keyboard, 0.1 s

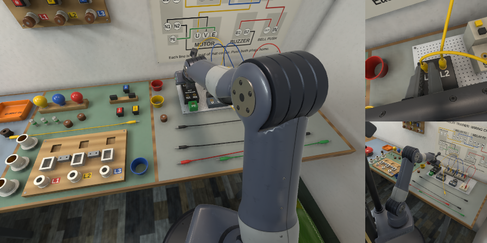R 11 485 611, -15 75 65, 97 0 22, 10. Base. Head 20 52. Camera 545, 0 79 62, 100 0 0

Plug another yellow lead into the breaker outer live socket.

> a1 r5 x10
